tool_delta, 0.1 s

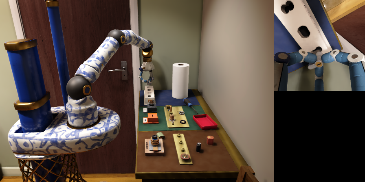R 57 477 1425, 0 100 0, -49 0 87, 11, tips 0 -14 132, 12 6 132, -12 6 132. Base. Camera 554, -1 35 94, 100 4 0

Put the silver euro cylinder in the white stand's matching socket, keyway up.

R501500501500500500489t500505497i494497496m506495495 B500500500
